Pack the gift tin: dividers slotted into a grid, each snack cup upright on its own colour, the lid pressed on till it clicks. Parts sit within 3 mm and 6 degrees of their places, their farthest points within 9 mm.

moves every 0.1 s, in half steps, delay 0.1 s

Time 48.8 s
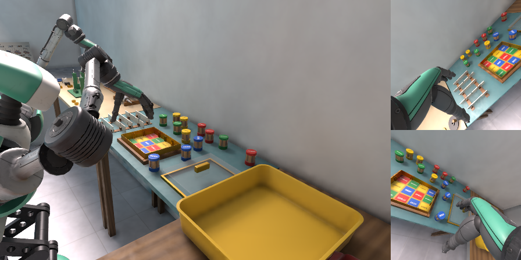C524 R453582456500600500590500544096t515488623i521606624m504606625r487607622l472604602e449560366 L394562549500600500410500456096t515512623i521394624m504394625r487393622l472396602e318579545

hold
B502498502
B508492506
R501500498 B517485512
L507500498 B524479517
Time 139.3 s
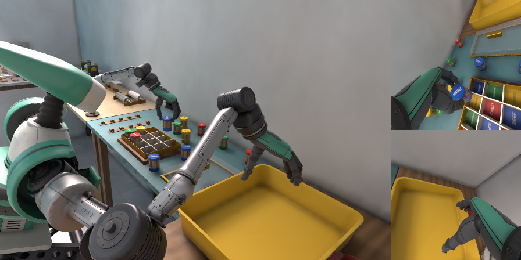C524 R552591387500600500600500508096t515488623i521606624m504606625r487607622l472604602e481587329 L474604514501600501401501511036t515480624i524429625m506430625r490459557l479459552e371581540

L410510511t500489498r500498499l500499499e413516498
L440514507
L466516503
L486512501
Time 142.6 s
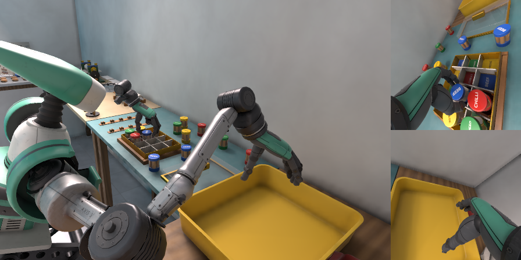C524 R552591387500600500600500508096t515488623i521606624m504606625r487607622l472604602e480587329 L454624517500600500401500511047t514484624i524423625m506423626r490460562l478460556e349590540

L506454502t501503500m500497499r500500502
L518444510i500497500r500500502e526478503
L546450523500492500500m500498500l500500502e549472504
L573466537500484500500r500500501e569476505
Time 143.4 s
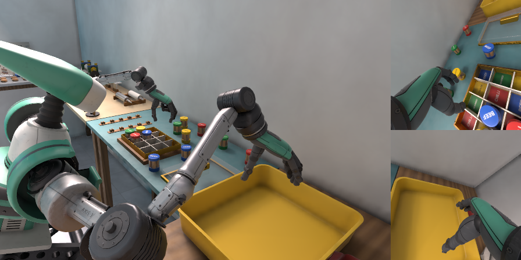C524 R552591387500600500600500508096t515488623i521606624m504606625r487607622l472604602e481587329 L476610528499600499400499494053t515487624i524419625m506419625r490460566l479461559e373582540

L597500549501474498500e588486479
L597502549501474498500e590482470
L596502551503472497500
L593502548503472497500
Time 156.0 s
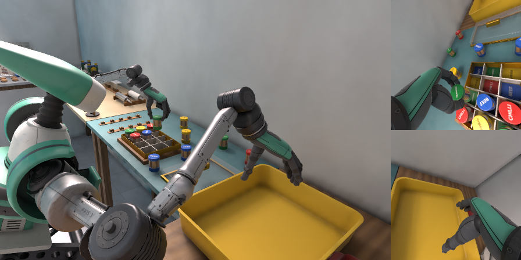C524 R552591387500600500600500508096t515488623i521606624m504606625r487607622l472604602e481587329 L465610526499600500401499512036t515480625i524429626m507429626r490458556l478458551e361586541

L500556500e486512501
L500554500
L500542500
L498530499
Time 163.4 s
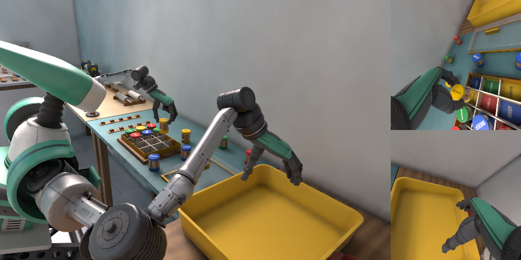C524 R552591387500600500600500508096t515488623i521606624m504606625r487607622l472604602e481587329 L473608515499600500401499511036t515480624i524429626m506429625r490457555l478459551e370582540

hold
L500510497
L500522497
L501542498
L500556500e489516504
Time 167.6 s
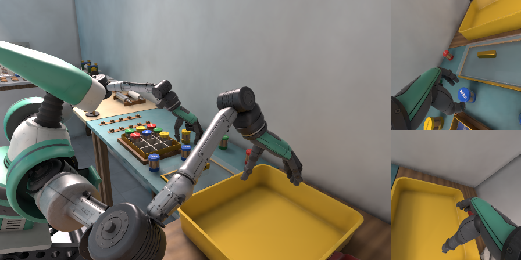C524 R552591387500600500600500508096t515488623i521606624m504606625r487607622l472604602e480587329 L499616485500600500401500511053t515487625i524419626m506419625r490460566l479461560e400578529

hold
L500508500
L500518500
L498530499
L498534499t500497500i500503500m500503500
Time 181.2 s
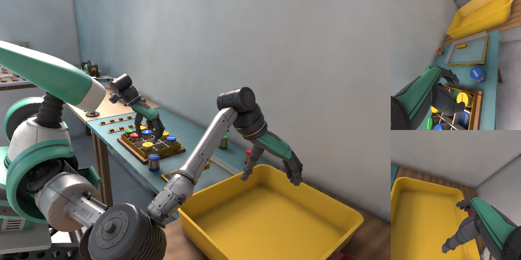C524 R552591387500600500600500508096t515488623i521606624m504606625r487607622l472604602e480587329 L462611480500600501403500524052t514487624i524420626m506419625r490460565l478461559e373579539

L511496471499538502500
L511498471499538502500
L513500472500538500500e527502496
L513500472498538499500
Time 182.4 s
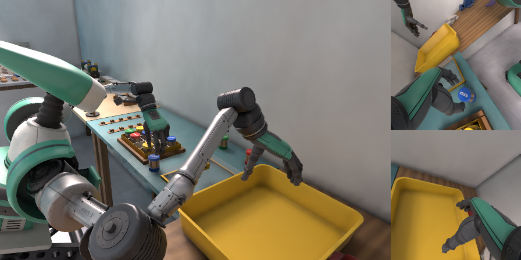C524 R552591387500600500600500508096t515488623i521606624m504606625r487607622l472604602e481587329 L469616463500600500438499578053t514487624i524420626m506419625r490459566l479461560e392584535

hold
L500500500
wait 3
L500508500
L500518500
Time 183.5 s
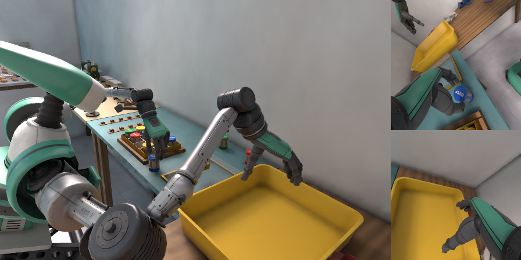C524 R552591387500600500600500508096t515488623i521606624m504606625r487607622l472604602e481587329 L469622463500600500438500578052t515487624i524420626m506420625r490459566l479461560e391586536

L499510502t500496500i500506500m500505500
Lt500496500i500506500m500505500
Lt500496500i500506500m500505500
Lt499500500i500501500m500505500
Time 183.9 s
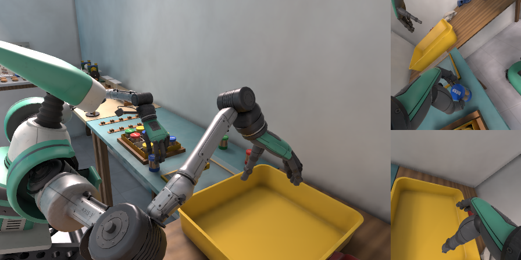C524 R552591387500600500600500508096t515488623i521606624m504606625r487607622l472604602e481587329 L469625464500600500438500578039t515481624i524428626m506427625r490459566l479461560e391587536

Lt500501500m500505500
Lt500497499i499503499m500501499
L500496500t501491499i499506499m500501499r500500498l500500499
L500488500i499504499r500500497l500500497
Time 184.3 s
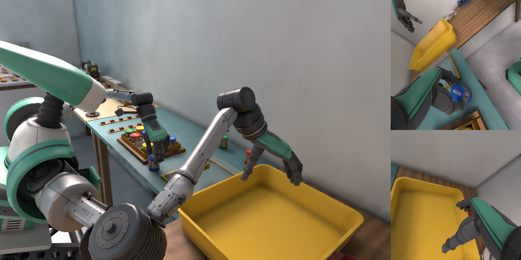C524 R552591387500600500600500508096t515488623i521606624m504606625r487607622l472604602e481587329 L469625464500600500438500578038t515482624i524429625m506430625r490459566l479461559e391587536

L498474499i500504499m500502499
L498450499i500505499m500503499r500500497l500500497
L497432503r500500497l500500498
L489428520500496500500l500499498
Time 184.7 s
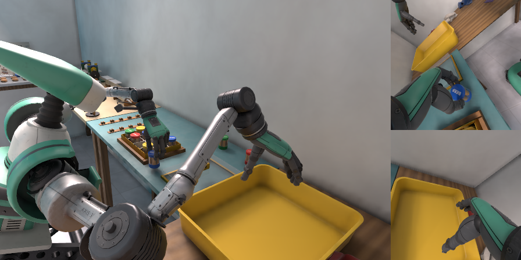C524 R552591387500600500600500508096t515488623i521606624m504606625r487607622l472604602e481587329 L469617464500600500438500578037t515481624i524429625m506429625r490460562l479461556e391584535

L481438536500490500500t500492498r500500497l501499498e465474508
L477456543500478500500i499505499l501499498
L477476541500470500500r500499497l500499498
L478488539500466500500t501491499l500500498
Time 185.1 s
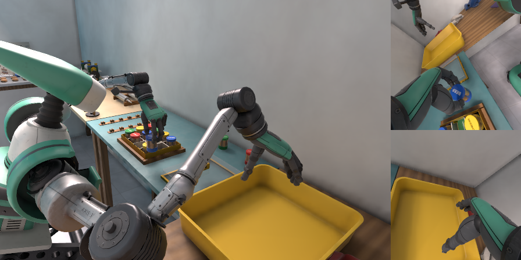C524 R552591387500600500600500508096t515488623i521606624m504606625r487607622l472604602e481587329 L466606470500600500431500573036t515481624i524429625m506429625r490460559l479460554e385580537

L478492539500464500500i499506499l500499498
L477496541500464500500t501490499m500504499r499499498
L477496541500464500500l500499499
L477498541500464500500r499499499
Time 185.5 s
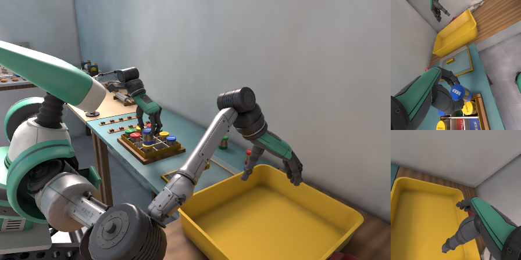C524 R552591387500600500600500508096t515488623i521606624m504606625r487607622l472604602e481587329 L461604479500600500415500552036t515480624i524429625m506429625r490459557l479459551e374580539

L477500541500464500500r500499499
L477502541500464500500e453496500
L477502541500466500500
L477504541500474500500
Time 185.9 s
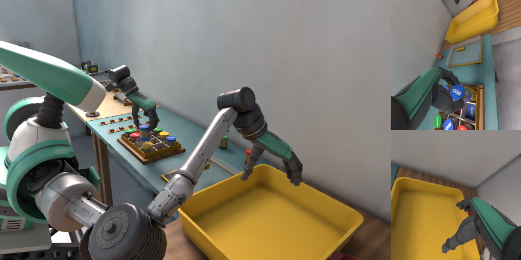C524 R552591387500600500600500508096t515488623i521606624m504606625r487607622l472604602e481587329 L456605488500600500404500527036t515480624i524429625m506429625r490457556l478458551e364580540

L478508539502480501500
L483512530
L489514520
L495508509500500500500
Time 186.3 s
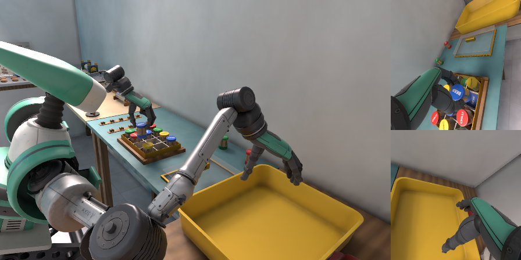C524 R551591387500600500600500508096t515488623i521606624m504606625r487607622l472604602e481587329 L452606496500600500401500512036t515480624i524429625m506429625r490457556l478458551e357582540

L497502503
hold
hold
hold
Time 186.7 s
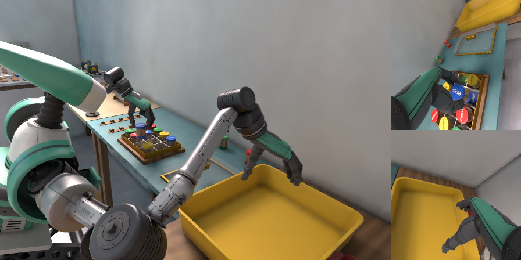C524 R552591387500600500600500508096t515488623i521606624m504606625r487607622l472604602e481587329 L451608497500600500401500511036t515480624i524429625m506429625r490457556l478458551e355583540

L500510500499500502500
L502524501495500503500
L500542503495500503500
L500556503
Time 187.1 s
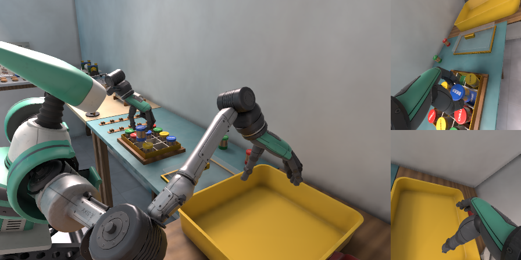C524 R552591387500600500600500508096t515488623i521606624m504606625r487607622l472604602e481587329 L451611497498600498401499511036t515480624i524429625m506429625r490457556l478458551e355584540

L500556500499500502500
L498546499
L498530499
L498520499
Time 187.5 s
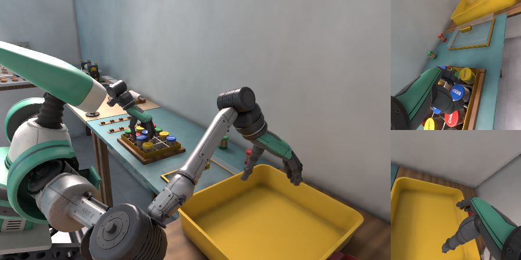C524 R552591387500600500600500508096t515488623i521606624m504606625r487607622l472604602e481587329 L451623498497600497401498511036t515480624i524429625m506429625r490457556l478458551e354588540

hold
L500502500
Lt502490499i499507499
hold
hold
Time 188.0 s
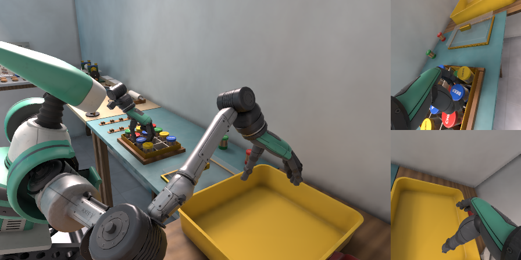C524 R552591387500600500600500508096t515488623i521606624m504606625r487607622l472604602e481587329 L451624497498600497401498511036t515481624i524430625m506430625r490457556l478458551e353589541

Rr500499500
Ri501500500m501500500r500480501l501492504
Ri502500500m502500500r501448487l503463506
Ri502500500r502437457l507439486
Rr502458447l506446460
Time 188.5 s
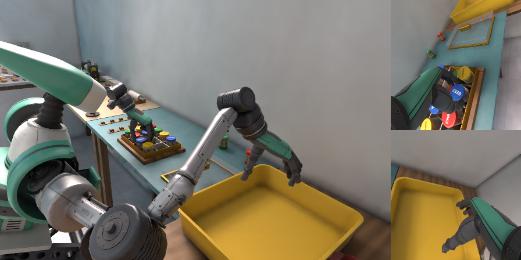C524 R552591387500600500600500508096t515488623i522605624m505606625r488568617l473580609e481587329 L451624497497600497401498511036t515481625i524430626m506430625r490457556l478458551e353589541

Rr502485460l505473455
Rr501499487l501496473
Rr500500498l500500491
R499500502t500502501i501494501m500497500r500500497l500500495 Lt501492499i499505499m500502500
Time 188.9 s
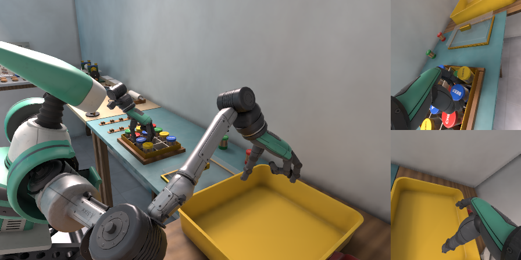C524 R552591387500600500600500508096t515488623i523606624m506606625r490540570l479539564e481587329 L451624497497600497401498511036t515481625i524430626m506430625r490457556l478458551e353589541

R498502512t500508501i501489501m500492500 Lt500497500i500502500m500501500
R497504526500496500500t500511501i500486501m500488500 Lt500501500i500499500m500499500
R495506553500492500500t500512501i500488500m500488500 Lt500501500i500499500m500499500
R492510576500490500500t500512500i500489500m500488500 Lt500502500i500498500m500498500
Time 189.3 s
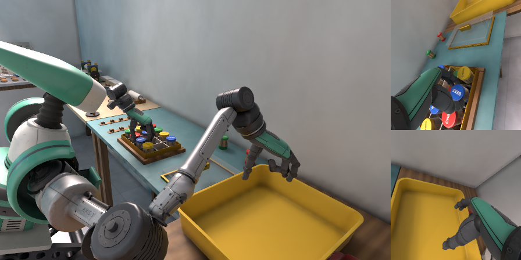C524 R551592391500600500600500509082t515497624i524592626m506597625r490540566l479539560e482586331 L451624497497600497401498511038t515482625i524429626m506429625r490457556l478458551e353589541

R490514593500488500500t500512500i500490500m500488500e523478538 Lt500502500i500497500m500497500
R490516603500486500500t500511500i500495500m501490500 L500498500t500504500i500496500m500496500
R489514608500486500500t500505500i500497500m501495500 L500486500t500502500i500495500m500496500r500501502l500501502
R489516608500486500500t499500500m500499500 L499472502t500499500i500497500r500501504l500501503
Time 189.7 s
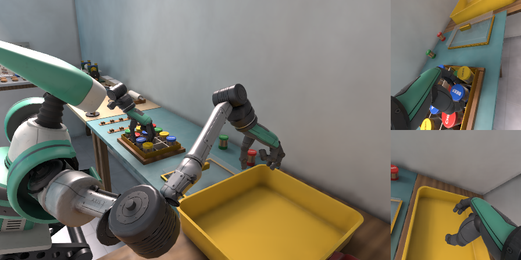C524 R549595411500600500598500519057t515511625i524582626m506583625r490540566l479539560e488582341 L451624497497600497401498511045t515485625i524425626m506425625r490457556l478458551e353588540

R490516606500484500500t500506500i500495500m500497500r500501499l500501499 L495448503t500503500i500494500m500494500r500503505l501502506e496482499
R489516605502484501500t500501500i500499500m500499500r500501500l500501500 L485430509t500503500r500501506l500501504e493478496
R487516606503486500500t500504500i500498500m500497500 L461430528500494500500l500500503e464488491
R487516606501486498500t500499500i500502500m499500500 L436442546500488500500r500499503l500500502
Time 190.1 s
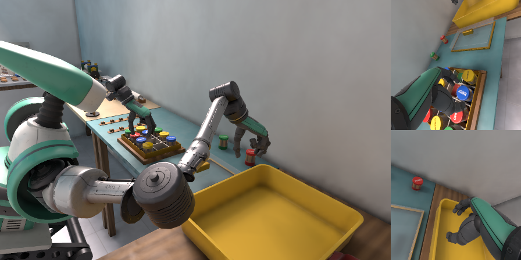C524 R547598435499600500595501530051t515514625i524579626m506581625r490541566l478540559e494578355 L449612499498600497401498511053t515487625i524419626m506419625r490460562l478460556e350585539

R487514606501484498500m500501500 L420458556500484500500r500500502
R489514608501484498500m500501500 L413474561500482500500r500500502
R489516608501486498500 L412482562502480501500l500500501
R489516608501486498500 L411486564502480501500r500500501
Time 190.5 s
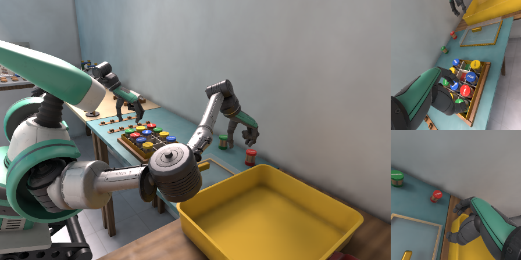C524 R545602456500600500592500540052t515513625i524581626m506581625r490541566l478540560e497577368 L434604510499600497400499500054t515488625i524419626m506419625r490460565l478460558e336589536

R490514606500486500500 L411486564502480501500
R489514605500486500500 L411486564502480501500l501501501e437536461
R489514605501486498500 L412486565502480501500e447538461
R490516606501486498500 L412486565500480500500e455536460
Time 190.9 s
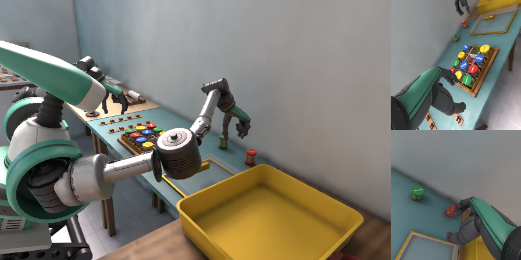C524 R543605479499600499587501549053t515513625i524581626m506581625r490541566l478540560e496577389 L415601524499600498401499485055t515488625i524419626m506419625r490460566l478460559e320596527

R490516606501484498500 L411484564499478502500e461530462
R491516605501486498500 L411486564500478503500e468526466
R493518593503490500500 L415486562502480501500e474522468
R493524577503492500500 L418486559502482501500e482518475
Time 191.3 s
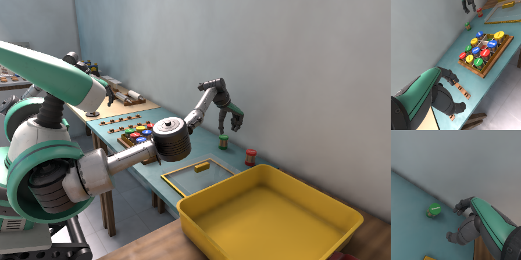C524 R541609505499600499581501559053t515513625i524581626m506581625r490541566l478540560e485580418 L394598540500600498405499468055t515488625i524419626m506419625r490460566l479461560e309605517

R496522551 L418486559502482501500e482514478
R498522527 L416486560502480501500e487510481
R501514511500500497500 L415486562502478501500e491508485
L413484561502480501500e494502492
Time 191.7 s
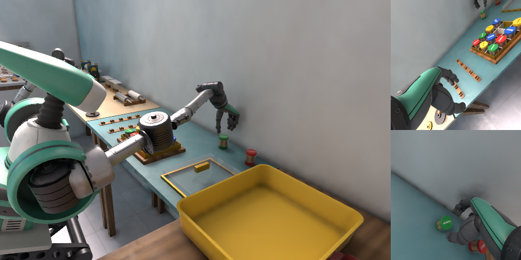C524 R540615515499600500579501561053t515513625i524581626m506581625r490541566l478540560e476583430 L376595554500600499411500455055t515488625i524419626m506419625r490460566l479461560e306608513

R500496500501500498500 L416484558502482501500e490492490
L428488552502486501500e489488491
L450490539502492501500e493484489
L468498523e494490492
